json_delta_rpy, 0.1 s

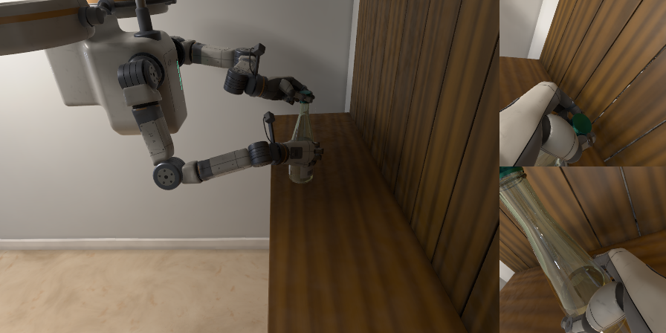R 505 -79 114, 13 90 -42, 99 -14 1, 63, tips 17 5 125, 21 82 125, 5 84 126, -13 86 122, -27 84 110. L 520 -102 285, 85 -31 -42, -34 -94 0, 5, tips 16 -30 123, 17 -53 123, 6 -48 64, -10 -43 56, -22 -42 51. Camera 427 -1026 599, -9 86 -50, 100 7 -7

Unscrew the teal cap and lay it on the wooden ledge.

{"right": {"grip": 0.51, "thumb": {"thumb_x": -1.4, "thumb_y": 0.2, "thumb_z": 0.1}}, "left": {"position": {"x": -0.2, "y": 0.3, "z": 0.0}, "grip": 0.00, "thumb": {"thumb_x": -0.2, "thumb_y": 5.7, "thumb_z": 5.6}, "index": {"index_x": -1.6, "index_y": -5.2, "index_z": 5.8}}}
